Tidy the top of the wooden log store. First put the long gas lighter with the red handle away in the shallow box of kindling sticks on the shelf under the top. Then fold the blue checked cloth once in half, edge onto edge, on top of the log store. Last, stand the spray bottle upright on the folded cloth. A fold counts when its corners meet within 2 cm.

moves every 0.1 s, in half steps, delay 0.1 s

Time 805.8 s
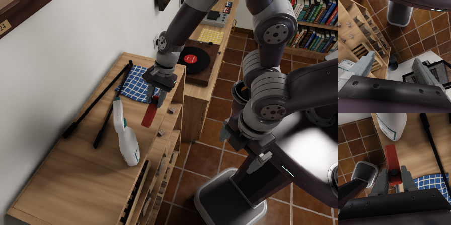C554 R482650365472592474411484542033e537542375 L540628306500600500553500415094e598537294

R565472427505500510500
R550480428503500509500
R537490439501500509500
R524498455
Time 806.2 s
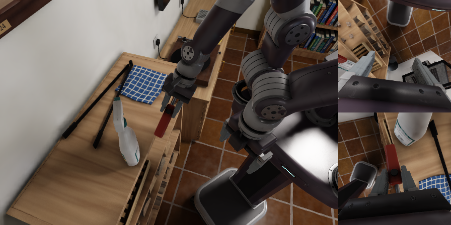C554 R494646351466591478412477541033e554538369 L540628306500600500553500415094e598537294

R513502473499500504500
R504500487
hold
hold
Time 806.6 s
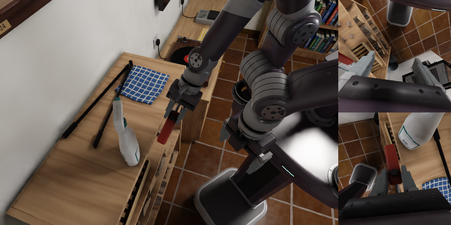C554 R496646346463590477412475541033e557538367 L540628306500600500553500415094e598537294

hold
hold
hold
R501500498
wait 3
R503502499 L503502499
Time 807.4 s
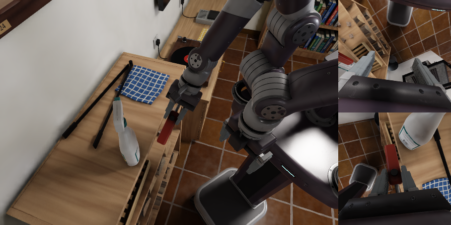C554 R496646346463590477412475541033e557538367 L540628306499600500553500415094e598537294

R503512499e502516501 L503514499e500516500
R503528499e502532501 L503530499e500532500
R503544499e500546500 L503544499e498544499
R501554498e496554499 L500554500e495546503
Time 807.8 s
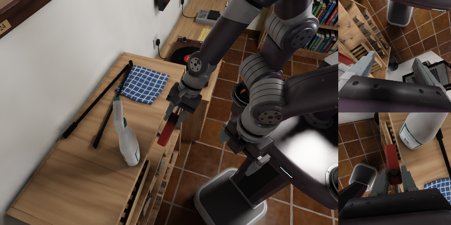C554 R496651346463590477412475541033e557541367 L540633306500600500553500415094e598540294

R500552500e498552499 L500552500e496546501
R502544501e502546501 L503544499e500544500
R504540499e502542501 L504540499e503542499
R503538499e500540500 L504540499e502542501
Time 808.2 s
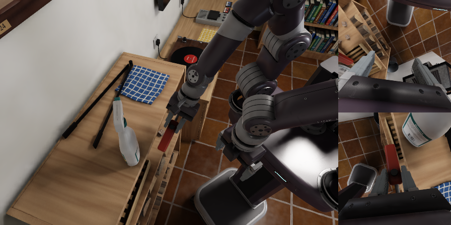C554 R496662346463590477412475541033e556552367 L540643306499600500553500415094e597549294

R503540499e500542500 L503542499e500544500
R502540501e502542501 L501540498e500544500
R503532499e504536501 L501532498e504542499
Re504520501 L502514501e507526498
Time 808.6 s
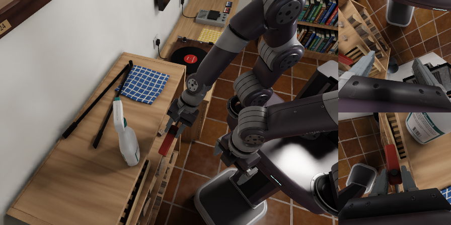C554 R496670346463590477412475541033e556561367 L540652306500600500553500415094e597558294

R503502499
hold
hold
R500498500
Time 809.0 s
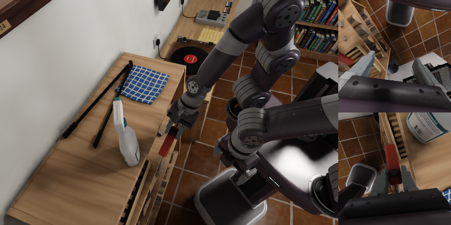C554 R496671346463590477412475541033e557563367 L540653306499600500553500415094e598562294

hold
R501506492502500501500
R500514481
R498530463504502501500
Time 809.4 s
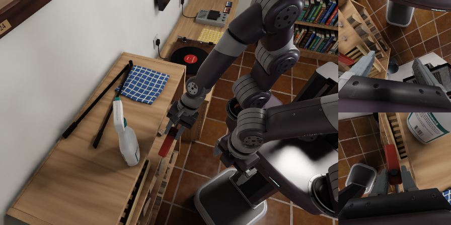C554 R496672345463590478412474541033e556563367 L540653306500600500553500415094e598562294

R494544447506502502500
R488562437509502505500
R481572432509502505500
R476580435508502507500
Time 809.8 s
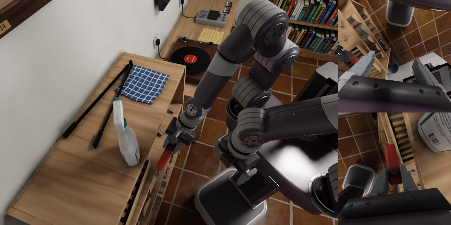C554 R493684334461591484414471541033e549570361 L540653306499600500553500415094e598562294

R467584442508504509500
R457586452507504511500 L503500499
R450584460506506513500
R440582465505506516500
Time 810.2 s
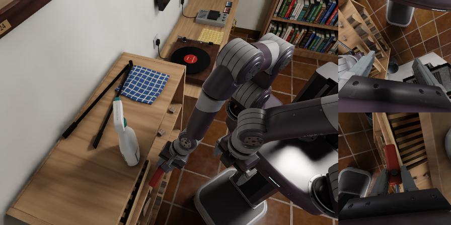C554 R486702322456589491417464542033e538587348 L540653306499600500553500415094e598562294

R432580469504504518500
R425574473503504522500
R420568475502504526500
R415560478501502530500
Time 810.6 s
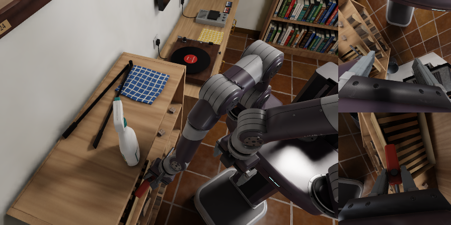C554 R471719316445583496424452543033e529607339 L540653306499600500553500415094e598562294

R412552479500502532500
R414542480499502534500
R422534482498502531500
R439522486498500525500
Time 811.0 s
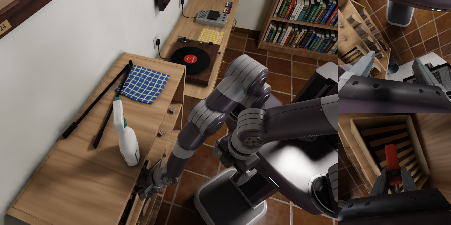C554 R453730312428570498437437545033e523628335 L540653306499600500553500415094e598562294

R459512490496500518500
R479502495
R492498499
hold
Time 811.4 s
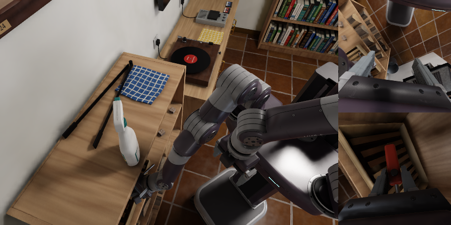C554 R445733310422562497443431546033e521639334 L540653306499600500553500415094e599562294

hold
R494500498501502504500
R482502496499502508500
R465508490497502514500
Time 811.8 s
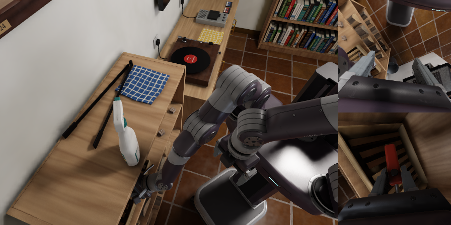C554 R444733310421561498445430546033e520639334 L540653306500600500553500415094e598562294

R451510488494504519500
R438514483490506522500
R430514483487508521500
R432514483482510517500
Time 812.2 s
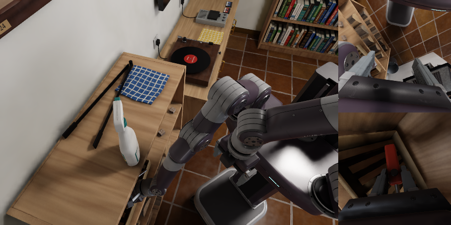C554 R432736307414550498456426552033e517650333 L540653306499600500553500415094e598562294

R436514483477512513500
R446512484473512506500e478552497 Le500500500
R458512486469512498500e475532498 Le500500500
R470510488467512493500e478520501 Le498500499
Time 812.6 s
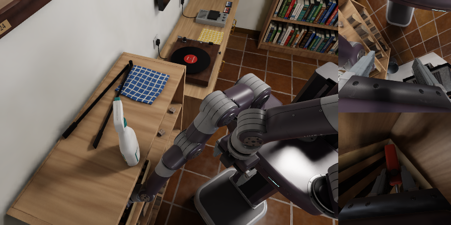C554 R419739304410544498466434567033e513665332 L540653306499600500553500415094e599562294

R480512491466510489500
R487512494468508487500
R493510496474506489500
R499506497482504492500e491500503
